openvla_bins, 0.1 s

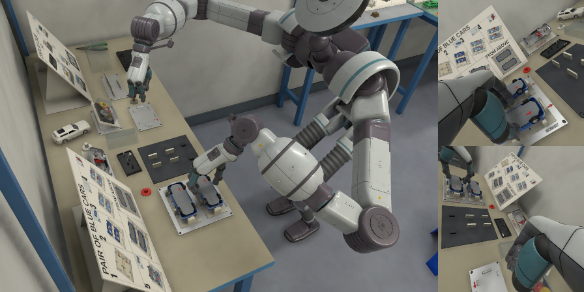R -294 -186 1389, -5 71 70, -32 65 -69, 0, tips 30 55 100, 26 60 154, 8 55 93. L -41 123 1189, -5 71 70, 91 -26 34, 44, tips 21 -26 153, 30 -90 155, 6 -90 155. Base. Camera 998, 5 -71 -70

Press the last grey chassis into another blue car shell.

128 128 128 128 128 128 0 128 128 128 128 128 128 128 128 128 134 124 121 128 128 128 107 128 128 128 128 128 128 128 128 128 128 128 128
